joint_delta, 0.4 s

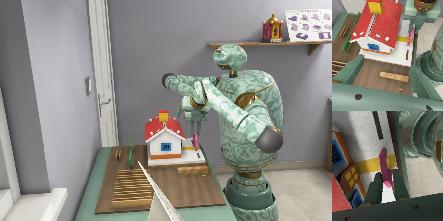R joints 111 11 -93 130 -116 101 -3, 298 -7 924, 1 0 -100, -100 1 -1, 20. L joints 54 81 -10 131 154 -92 -13, 369 233 1092, 16 -69 -70, -98 -3 -20, 87. Torso joints 238. Base. Camera 565 1458 1479, -8 -96 -28, -100 9 -3

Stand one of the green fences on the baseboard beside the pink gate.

R550532578504562549535500 L734321298424448302695442 B500500500
